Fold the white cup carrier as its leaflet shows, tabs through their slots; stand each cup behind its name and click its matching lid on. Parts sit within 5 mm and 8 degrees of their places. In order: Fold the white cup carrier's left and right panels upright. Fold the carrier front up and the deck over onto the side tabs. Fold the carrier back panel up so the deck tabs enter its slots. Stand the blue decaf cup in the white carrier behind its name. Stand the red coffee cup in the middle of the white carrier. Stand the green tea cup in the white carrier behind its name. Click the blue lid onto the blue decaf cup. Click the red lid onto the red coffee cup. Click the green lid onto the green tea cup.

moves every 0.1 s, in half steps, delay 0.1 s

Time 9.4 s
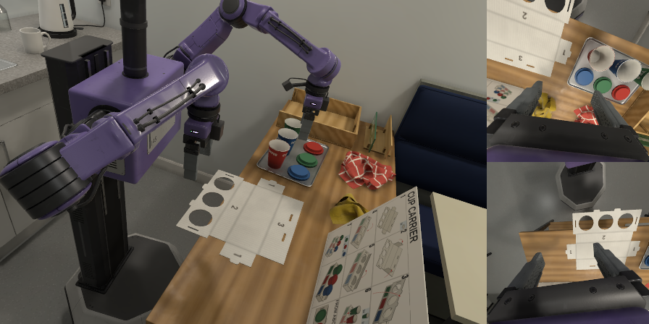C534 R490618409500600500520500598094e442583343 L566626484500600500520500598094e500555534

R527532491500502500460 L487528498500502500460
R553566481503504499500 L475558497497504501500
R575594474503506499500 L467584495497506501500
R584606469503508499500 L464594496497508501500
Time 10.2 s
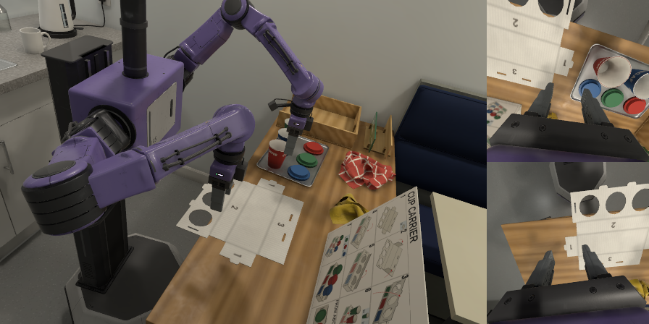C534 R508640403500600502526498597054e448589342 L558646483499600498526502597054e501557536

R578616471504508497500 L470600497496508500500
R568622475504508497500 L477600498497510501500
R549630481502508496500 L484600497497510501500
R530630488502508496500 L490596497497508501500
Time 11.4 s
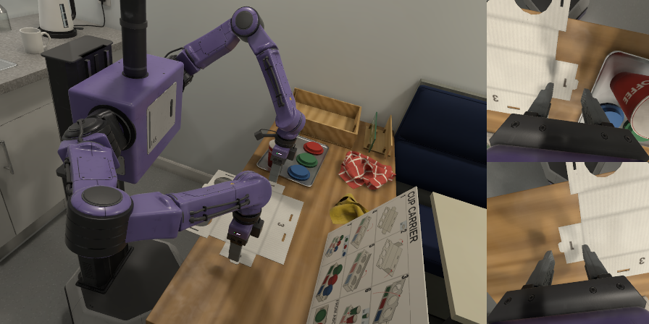C534 R523674398502600505533495594054e459600342 L553674482498600495533505594054e510565533

R500528504497500501500 L496528498503500499500
R499552506 L495554497e520522476
R501560507 L495562497504500500500e523526475
R502548505497500501500 L497548496
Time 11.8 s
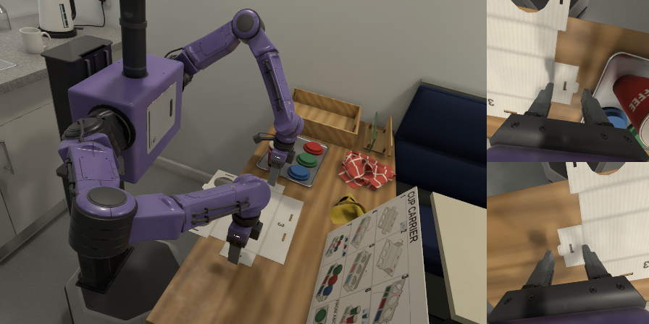C534 R522678398501600504533496594054e460601343 L552678482499600496533504594054e512566531

R504528511 L496528489
R505512518497500501500 L493512483504500497500
R505500518489500504500 L493500483512500494500
R505496513479500508500 L494496488520500492500
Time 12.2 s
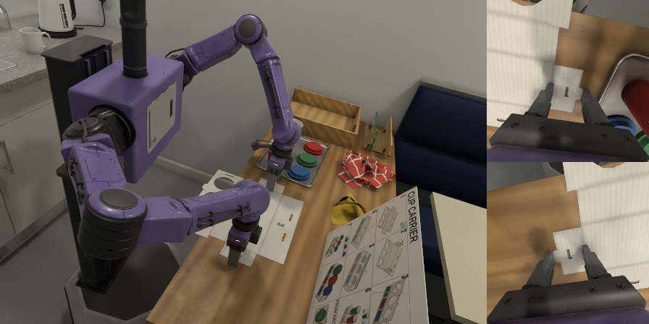C534 R523683400501600502533498594054e463602344 L551683481499600498533502594055e514569528

R504494511473498509500 L496494489527500491500
R504492511468498511500 L496492489529500490500
R504490511465498512500 L497490488535500488500
R504488511460498514500 L495488487540500486500
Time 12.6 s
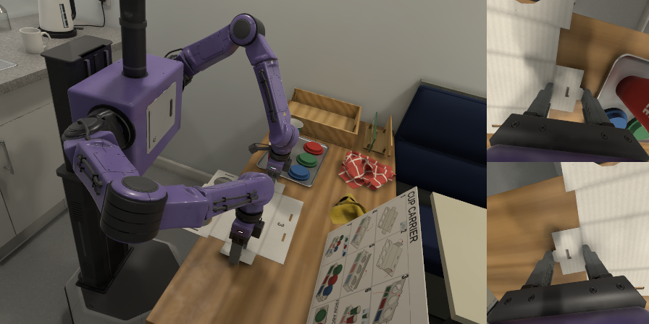C534 R523681400495599487533514593055e471598349 L551681481505599514532486594056e511566518

R505486513455498516500 L496486485545500484500e466508399
R505484513457498515500 L496484485542502487500e476514424
R503482504481498507500 L500482496518502495500e495502487
R497482488511500496500 L505482513489500504500e507486546
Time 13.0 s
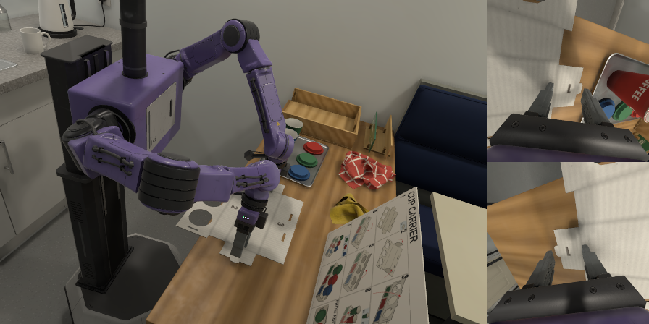C534 R524679402487592464530538587053e482592361 L551679479512592536530462587054e505567503

R492490479533500487500 L507490523466500510500e519480589
R490504480545500484500 L505504522456500514500e528490609
R493518483548500483500 L504518515453500515500e536506615
R498528490547500485500 L505528509453500515500
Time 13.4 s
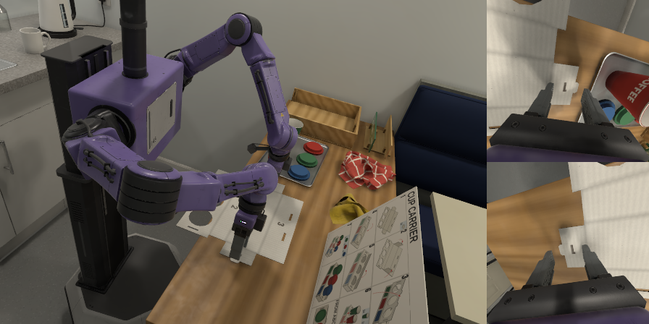C534 R523678399493597479532522592054e476593355 L551678482507597521532478592054e507565512

R502526496543500485500 L505528504457500515500
R501522503537502487500 L500522500463500513500
R503512512527502491500 L496512489473500509500
R506502520 L492500480
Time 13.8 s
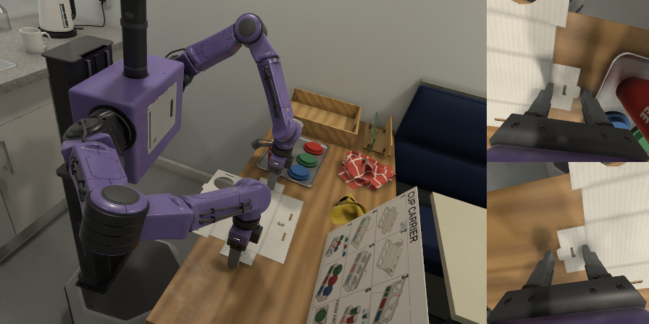C534 R523682398500600502533498594054e464601345 L552682482499600499533501594054e513568528

R509480527 L490478471
R512458530 L489458468
R513446542 L485448457
R517450557 L478452443
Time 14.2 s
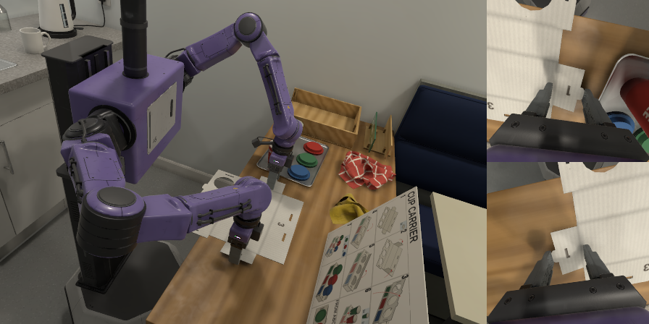C534 R524679401501600505534495594058e463601344 L551678480498600496533505594059e513568531

R521470568505498498500 L476470431495500502500
R525490568508498497500 L477490432494500504500
R524504560511500496500e533514518 L481504438489500504500
R519516558513500495500 L478516443487500505500
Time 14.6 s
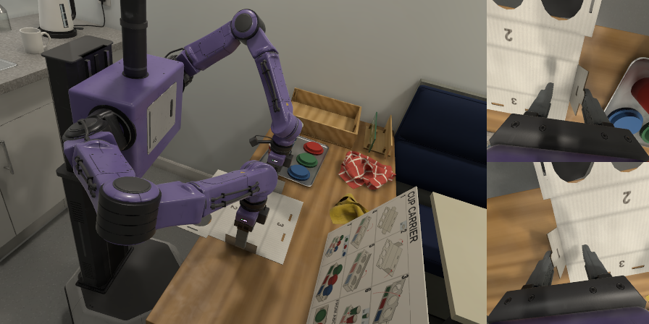C534 R527674411502600507533493594054e469598348 L548674470498600494533506594054e511566527

R516526550513500495500 L479526450485500504500e520526494
R512532544513500495500 L485532457487500505500
R511534532 L489534468
R508532524 L492532474
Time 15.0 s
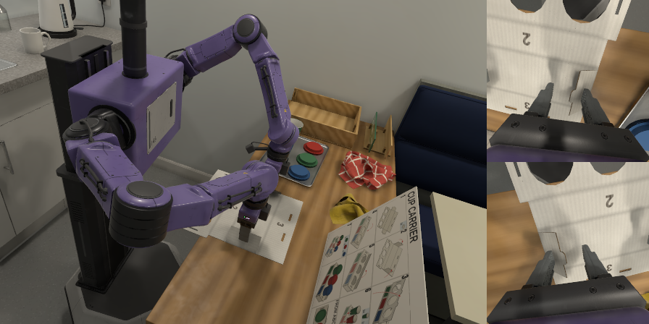C534 R530677418504599513533486593054e473602350 L545677462495599487533514594054e513569525

R506522516 L494522484497500501500
hold
hold
hold
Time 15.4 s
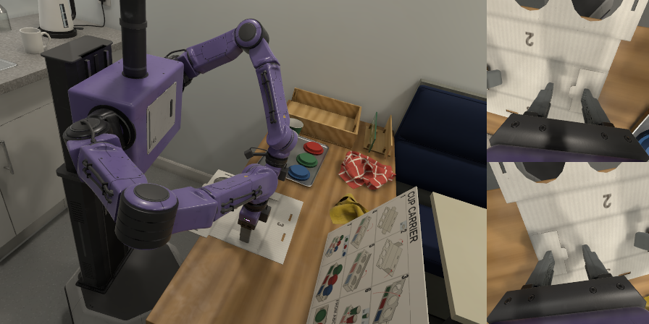C534 R530680421505599514533485593055e475604351 L544680460495599486533515593055e515571523

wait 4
R499502502 L499502502
R496492494500498500500 L500492509500500500500
R492482485497498501500 L502482519503500499500
R487472472492500503500 L509472533511500496500
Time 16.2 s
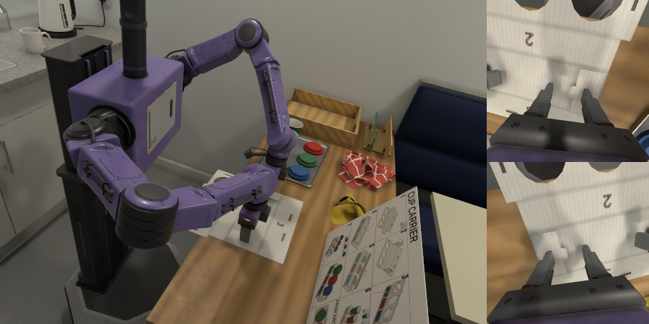C534 R530680420505599514533485593054e475603352 L544680460495599486533515593054e515571523

R483468456484500506500 L514468544516500494500
R477468436479500508500 L521468563521500492500
R474470421478500509500 L527470577521500492500
R476476433 L523476568518500495500
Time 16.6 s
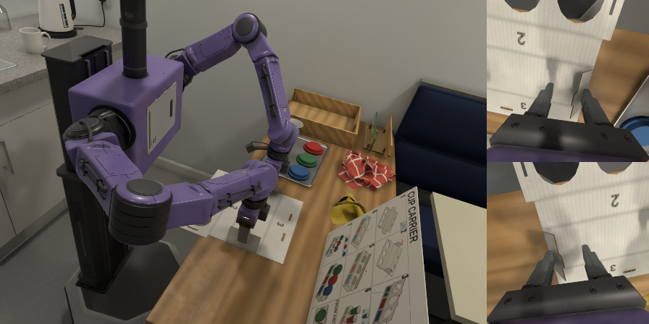C534 R528676415503600507532492594054e472600350 L546676466498600492533508594054e512567524

R484484455489500504500 L516484545
L508490521
R497496492497500501500
R499498497
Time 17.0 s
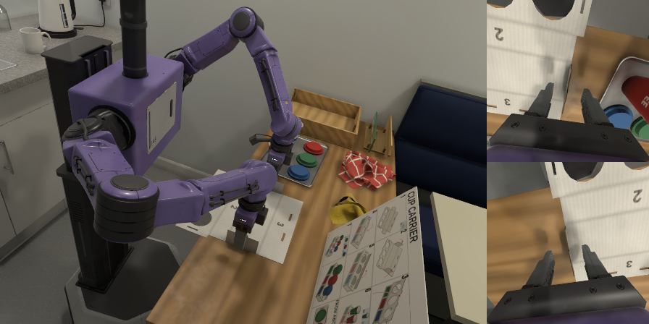C534 R525673406500600500533500595054e468597348 L549673475500600500533500594054e509564526

hold
hold
hold
R511482505501500503528 L466480497500500500488e481480511
R524466514503500508500 L432462494e462460515
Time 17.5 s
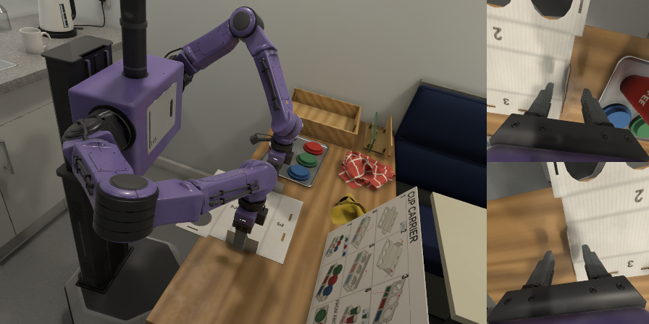C534 R525672406500600500533500594054e468597348 L549673475500600500533500594054e509564526

R543462525505500513500 L394460489e446448510
R555470533506500516500 L370472489
R567484536507500519500 L359488488501500503500
R572494539508500521500 L353496487
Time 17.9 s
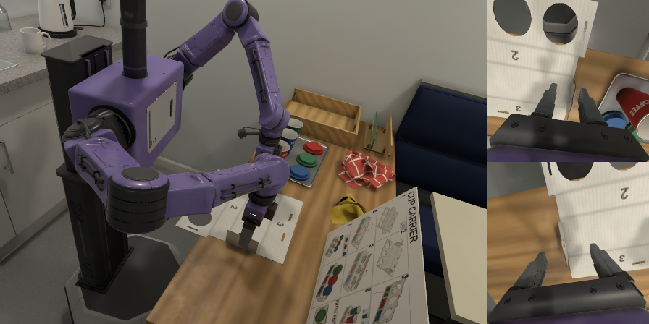C534 R530668409494600502533500594082e473595352 L536667474500600500533500594042e502557527

R574498540508500521500 L353500487
R571500541508500521500 L351500486500500504500e441466479
R568508539509500522500 L350504488e445472476
R561522536509500522500 L355512488502500505500e451478468
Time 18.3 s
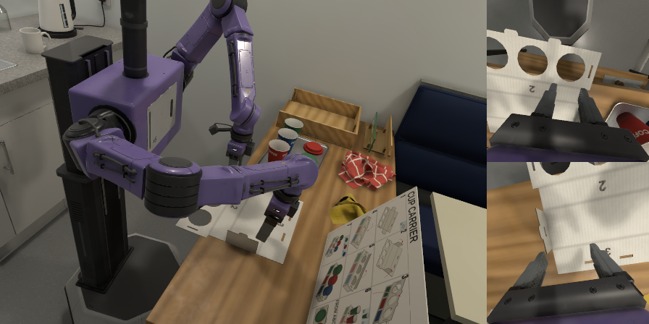C534 R542667414482598506533501595082e485595363 L513667471499600500533500594042e492550524

R546542529510500525500 L376544490e467494440
R531556519508500524500 L404572492
R517550510507500519500 L440570496
R507534503 L469550496
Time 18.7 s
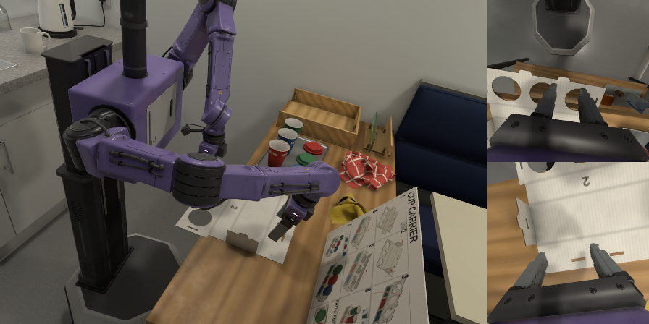C534 R550672419469594510533500595082e494601376 L493672470498600501533499594042e485548516

R502518501
R499506502 L494510499499500502500
hold
L500500500
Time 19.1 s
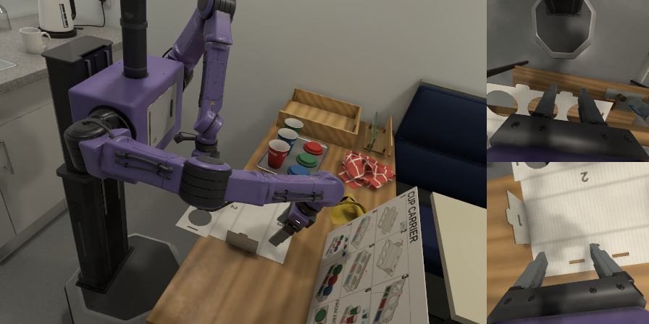C534 R551676420464593512532500595082e496604379 L489678469497600501533500594042e485549509

hold
hold
R500514500 L502512501
R500528500 L502524501
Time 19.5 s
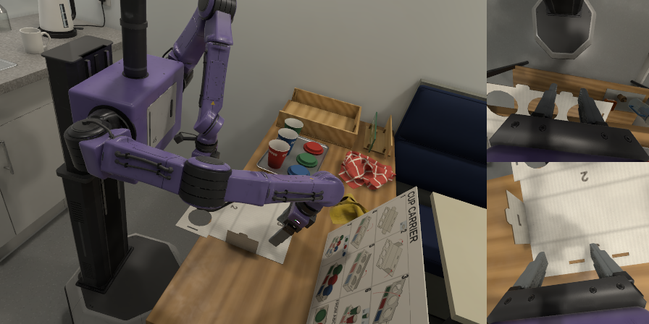C534 R551676420465593512533500595082e496604379 L489678469497600501533500594042e486550509

R500536500 L504532500
R501534498 L504530500
R500528500 L505520498
R498522499 L508510497
